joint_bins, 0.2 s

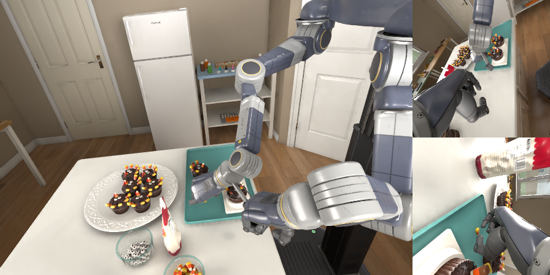R joints -32 74 -116 38 52 -74 61, 528 109 15, 9 -57 -82, 96 28 -9, 9, tips 17 29 107, 18 64 108, 7 43 74, -10 40 66, -21 39 60. L joints 65 31 -28 99 59 -115 -63, 391 353 147, 1 0 -100, -58 81 0, 9, tips 18 -30 106, 18 -65 108, 7 -43 74, -10 -40 66, -22 -39 59. Torso joints 720. Base. Camera 495 651 575, 1 -86 -52, -99 5 -10

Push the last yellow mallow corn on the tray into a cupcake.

126 125 128 123 126 133 125 10 128 132 128 128 124 128 128 128 128 128 128 128 128 128 128 128 128 128 128 128 128 128 25 128 128 128 128 128 128 128 128 128 128 128 128 128 128 128 128 128 128 128
